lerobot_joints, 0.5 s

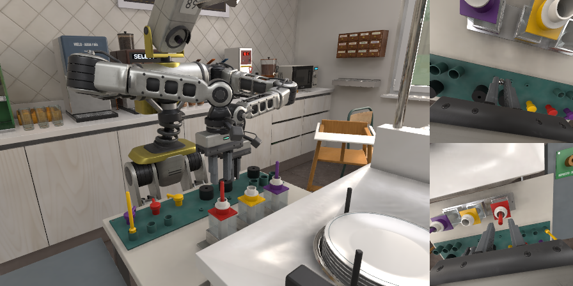R joints 100 24 -105 85 -80 80 -122, 491 -94 1000, 0 0 -100, 2 -100 0, 30. L joints 79 26 -96 110 77 -84 86, 363 55 913, 0 0 -100, 2 -100 0, 13. Torso joints 459. Base. Camera 977 -457 1279, -78 56 -30, 59 81 -2
{"right_j1.pos": 99.8, "right_j2.pos": 24.4, "right_j3.pos": -104.9, "right_j4.pos": 85.1, "right_j5.pos": -80.0, "right_j6.pos": 79.8, "right_j7.pos": -122.4, "right_grip.pos": 27, "left_j1.pos": 79.1, "left_j2.pos": 26.5, "left_j3.pos": -95.8, "left_j4.pos": 110.4, "left_j5.pos": 77.1, "left_j6.pos": -83.7, "left_j7.pos": 86.1, "left_grip.pos": 11, "t1.pos": 459.1, "forward.pos": 0.0, "left.pos": 0.0, "turn_left.pos": 0.0}

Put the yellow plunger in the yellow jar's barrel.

{"right_j1.pos": 103.6, "right_j2.pos": 40.9, "right_j3.pos": -106.3, "right_j4.pos": 104.9, "right_j5.pos": -81.8, "right_j6.pos": 80.3, "right_j7.pos": -119.2, "right_grip.pos": 27, "left_j1.pos": 85.3, "left_j2.pos": 15.5, "left_j3.pos": -90.9, "left_j4.pos": 84.1, "left_j5.pos": 85.6, "left_j6.pos": -87.5, "left_j7.pos": 69.7, "left_grip.pos": 9, "t1.pos": 459.6, "forward.pos": -0.1, "left.pos": 0.0, "turn_left.pos": 0.0}
